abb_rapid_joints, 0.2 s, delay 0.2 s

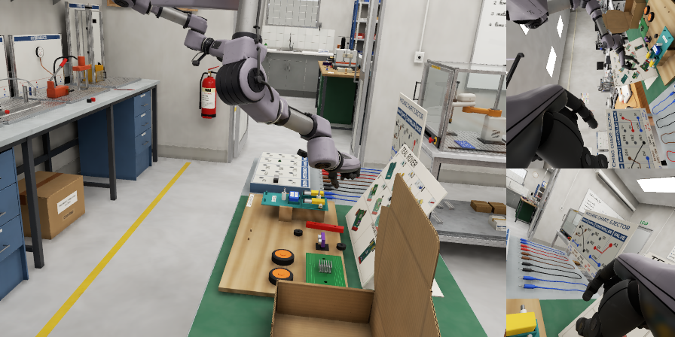R joints -28 17 96 76 -11 -53, 340 -296 146, 40 21 -89, 91 5 42, 12, tips 15 27 124, 22 66 125, 5 43 75, -11 40 66, -27 38 60. L joints -24 75 109 158 -45 -159, 397 311 430, 75 -44 -50, 33 90 -30, 23, tips 15 -20 124, 23 -73 126, 5 -43 74, -11 -40 66, -27 -37 59. Torso joints 790. Base. Camera -700 -1116 597, 61 73 -31, 78 -63 6
T_ROB_R: MoveAbsJ [-28.0,17.4,96.4,75.6,-11.1,-53.0], vmax, fine, tool0;
T_ROB_R: g_MoveTo 12.3;
T_ROB_R: Set_thumb [15.0,27.2,124.4];
T_ROB_R: Set_index [22.1,65.6,125.3];
T_ROB_R: Set_middle [5.0,43.4,74.6];
T_ROB_R: Set_ring [-11.3,39.8,66.0];
T_ROB_R: Set_little [-27.1,37.8,59.8];
T_ROB_L: MoveAbsJ [-24.3,74.7,109.2,157.5,-45.0,-159.2], vmax, fine, tool0;
T_ROB_L: g_MoveTo 22.5;
T_ROB_L: Set_thumb [15.4,-20.5,124.3];
T_ROB_L: Set_index [22.8,-72.7,126.0];
T_ROB_L: Set_middle [5.0,-43.3,74.3];
T_ROB_L: Set_ring [-11.3,-39.9,65.6];
T_ROB_L: Set_little [-27.0,-37.4,59.3];
Set_torso [789.6];
Set_base [0.0,0.0,0.0];

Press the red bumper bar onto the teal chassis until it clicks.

T_ROB_R: MoveAbsJ [-27.5,20.3,94.3,61.8,-23.1,-47.7], vmax, fine, tool0;
T_ROB_R: g_MoveTo 12.5;
T_ROB_R: Set_thumb [15.1,27.0,124.5];
T_ROB_R: Set_index [22.0,65.8,125.4];
T_ROB_R: Set_middle [5.0,43.4,74.7];
T_ROB_R: Set_ring [-11.3,39.8,66.1];
T_ROB_R: Set_little [-27.1,37.7,60.0];
T_ROB_L: g_MoveTo 22.4;
T_ROB_L: Set_thumb [15.2,-20.2,124.3];
T_ROB_L: Set_index [23.4,-72.5,126.0];
T_ROB_L: Set_middle [5.0,-43.3,74.4];
T_ROB_L: Set_ring [-11.4,-40.2,65.3];
T_ROB_L: Set_little [-27.0,-37.4,59.4];
